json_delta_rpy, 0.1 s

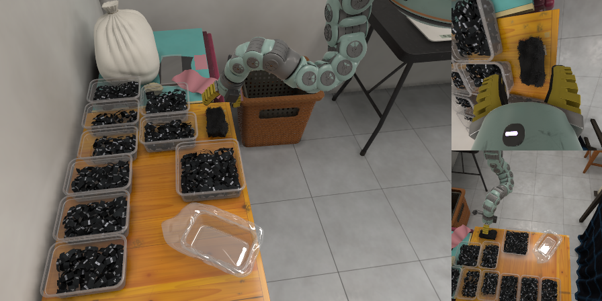R 545 -39 108, 30 -20 -93, -95 -7 -29, 67. Camera 625 690 773, -8 -62 -78, -99 13 0

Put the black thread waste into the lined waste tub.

{"arm": {"position": {"x": -0.1, "y": -0.1, "z": -2.8}, "grip": 0.76}}
